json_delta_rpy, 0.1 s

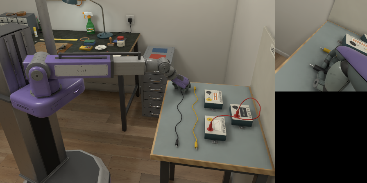R 617 485 -6, -13 28 -95, 95 32 -4, 0, tips 18 36 102, 19 58 102, 6 36 84, -9 31 76, -18 32 68. Base. Camera 1061 -757 800, -44 73 -53, 87 50 -3

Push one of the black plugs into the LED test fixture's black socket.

{"arm": {"thumb": {"thumb_x": 0.4, "thumb_y": 2.5, "thumb_z": -0.8}, "index": {"index_x": 0.1, "index_y": -2.4, "index_z": -1.7}, "middle": {"middle_x": 0.0, "middle_y": -0.9, "middle_z": -2.4}, "ring": {"ring_x": 0.1, "ring_y": -0.6, "ring_z": -2.3}, "little": {"little_x": 0.3, "little_y": -0.4, "little_z": -1.8}}}
